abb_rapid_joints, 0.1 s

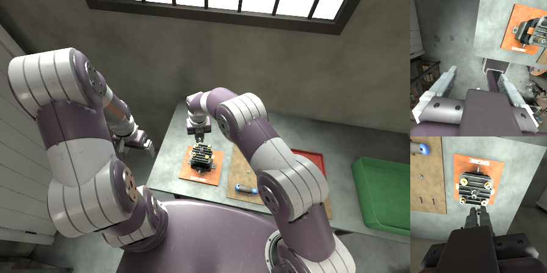R joints -40 50 21 62 -1 47 -159, 447 133 1017, 0 -1 -100, -33 94 -1, 10. L joints 31 -1 43 112 0 27 -30, 300 334 1084, -1 0 -100, 0 -100 0, 94. Torso joints 859. Base. Camera 11 17 1722, 54 11 -84, 21 -98 0
T_ROB_R: MoveAbsJ [-39.9,49.8,21.5,62.3,-0.6,46.6,-158.9], vmax, fine, tool0;
T_ROB_R: g_MoveTo 10.1;
T_ROB_L: MoveAbsJ [30.9,-1.1,43.2,111.7,-0.2,26.5,-30.5], vmax, fine, tool0;
T_ROB_L: g_MoveTo 94.0;
Set_torso [859.1];
Set_base [0.0,0.0,0.0];

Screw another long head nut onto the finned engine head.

T_ROB_R: MoveAbsJ [-41.1,54.4,20.6,58.7,0.0,46.3,-164.4], vmax, fine, tool0;
T_ROB_R: g_MoveTo 0.0;
T_ROB_L: MoveAbsJ [30.7,-1.2,43.2,111.8,-0.2,26.5,-30.4], vmax, fine, tool0;
Set_base [0.1,0.0,0.0];
